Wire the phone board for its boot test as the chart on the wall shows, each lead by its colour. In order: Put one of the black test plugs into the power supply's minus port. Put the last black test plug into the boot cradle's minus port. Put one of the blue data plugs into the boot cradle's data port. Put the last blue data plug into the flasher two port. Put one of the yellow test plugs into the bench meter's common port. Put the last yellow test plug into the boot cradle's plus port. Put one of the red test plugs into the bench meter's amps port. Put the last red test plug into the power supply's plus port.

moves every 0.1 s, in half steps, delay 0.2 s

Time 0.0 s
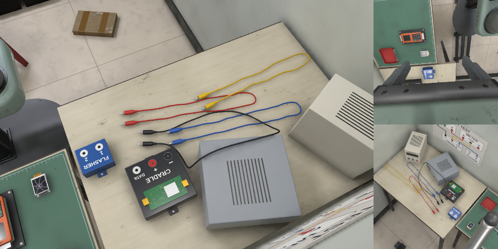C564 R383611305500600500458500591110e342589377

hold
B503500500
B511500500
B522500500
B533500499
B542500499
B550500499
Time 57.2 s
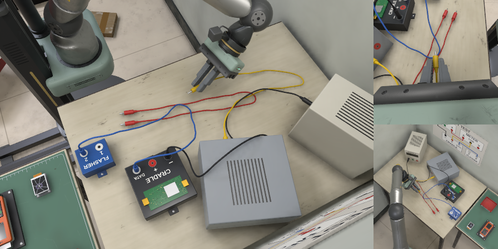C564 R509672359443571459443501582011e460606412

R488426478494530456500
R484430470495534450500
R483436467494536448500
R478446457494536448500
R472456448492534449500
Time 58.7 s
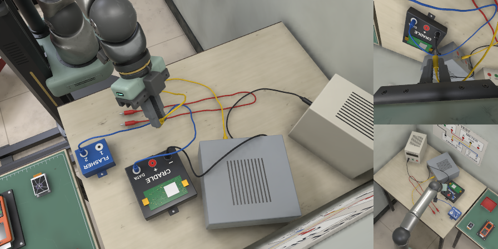C564 R486650317534583456562516577011e417588418

R481570467496522466500
R486568478497512482500
R494552489
R498528498
R500512502
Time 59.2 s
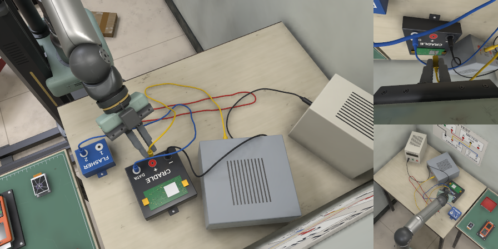C564 R481667309546570446577500564011e417589415

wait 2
R500500500
hold
R500502500
R500510500502502500500
R500520498502504500500
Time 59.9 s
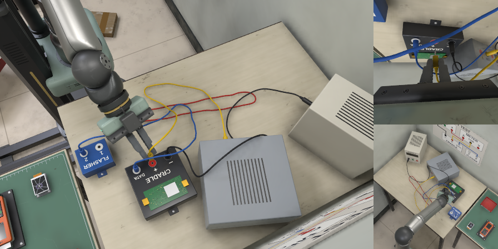C564 R481668309546571446576500565011e417589414

R500520498
R500516500
R500514502
R500514500
R500514500
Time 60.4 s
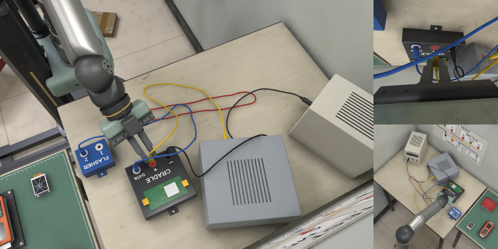C564 R481673309545571446578500563011e418589413

R500516500
R502516500
R502520500
R502520498
R502524498
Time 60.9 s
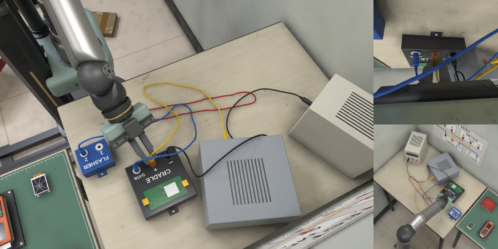C564 R481676309545571445578500563011e419590411

R502518498
hold
R502512500
R500506500
R500502500
